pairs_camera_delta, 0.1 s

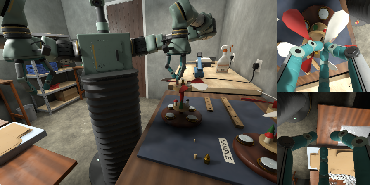R -336 -15 411, 6 94 35, -72 28 -63, 31, tips 0 -23 146, 20 12 147, -20 12 146. L 166 -73 540, 5 94 35, -95 -6 29, 2, tips 0 9 146, 9 -5 148, -7 -3 146. Base. Camera 352, -6 -94 -35

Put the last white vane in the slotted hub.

R: position x=+0 y=+0 z=+0 grip=-1 thumb thumb_x=+0 thumb_y=+0 thumb_z=+0 index index_x=+0 index_y=+0 index_z=+0 middle middle_x=+0 middle_y=+0 middle_z=+0 | L: position x=+1 y=+1 z=+0 grip=-2 thumb thumb_x=+1 thumb_y=-5 thumb_z=-2 index index_x=-12 index_y=+9 index_z=-8 middle middle_x=+8 middle_y=-2 middle_z=-3 | base forward=+0 left=+0 turn_left=+0.0
